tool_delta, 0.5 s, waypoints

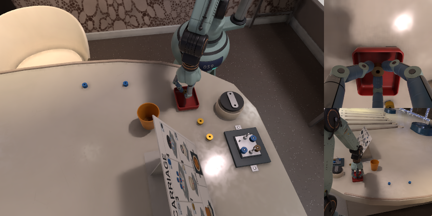R 104 687 524, 0 100 0, 93 0 -36, 17, tips 0 -17 146, 14 8 147, -15 8 146. Base. Camera 723, 0 84 54, 100 -1 0

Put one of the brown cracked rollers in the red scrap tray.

R501500517500500500484t500505498i493496497m507496497
